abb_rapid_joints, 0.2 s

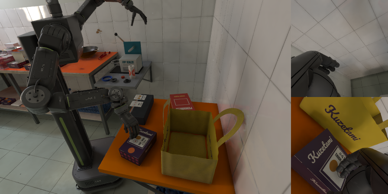R joints -26 54 4 112 16 -75 61, 345 -478 82, -20 -9 -97, 73 -68 -9, 36, tips 13 16 104, 17 67 105, 3 63 106, -11 63 103, -23 64 92. L joints 135 45 -117 111 88 -68 65, 523 161 481, 0 0 -100, -100 0 0, 81, tips 13 10 103, 18 -89 104, 3 -90 105, -11 -90 102, -24 -88 86. Torso joints 882. Base. Camera 357 -1030 622, 12 84 -53, 98 -19 -8
T_ROB_R: MoveAbsJ [-25.6,53.5,4.3,112.2,15.7,-75.1,61.2], vmax, fine, tool0;
T_ROB_R: g_MoveTo 36.3;
T_ROB_R: Set_thumb [13.1,16.4,104.1];
T_ROB_R: Set_index [17.2,67.3,104.8];
T_ROB_R: Set_middle [3.3,63.3,105.5];
T_ROB_R: Set_ring [-10.9,63.0,102.5];
T_ROB_R: Set_little [-22.9,64.5,91.8];
T_ROB_L: MoveAbsJ [135.1,44.6,-116.7,110.8,88.0,-68.4,65.2], vmax, fine, tool0;
T_ROB_L: g_MoveTo 80.6;
T_ROB_L: Set_thumb [12.6,10.3,103.3];
T_ROB_L: Set_index [17.7,-89.1,104.2];
T_ROB_L: Set_middle [3.3,-89.5,105.2];
T_ROB_L: Set_ring [-10.5,-90.1,102.1];
T_ROB_L: Set_little [-23.7,-87.9,85.7];
Set_torso [882.4];
Set_base [0.0,0.0,0.0];

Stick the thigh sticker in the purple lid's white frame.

T_ROB_R: MoveAbsJ [-25.2,52.4,2.9,110.8,14.3,-73.8,61.4], vmax, fine, tool0;
T_ROB_R: g_MoveTo 33.4;
T_ROB_R: Set_thumb [13.1,18.9,104.1];
T_ROB_R: Set_index [17.3,65.3,104.8];
T_ROB_R: Set_middle [3.3,62.3,105.0];
T_ROB_R: Set_ring [-11.0,62.9,102.5];
T_ROB_R: Set_little [-22.9,65.1,91.8];
T_ROB_L: MoveAbsJ [135.1,44.6,-116.8,110.7,88.0,-68.4,65.2], vmax, fine, tool0;
Set_base [-0.1,0.1,0.0];
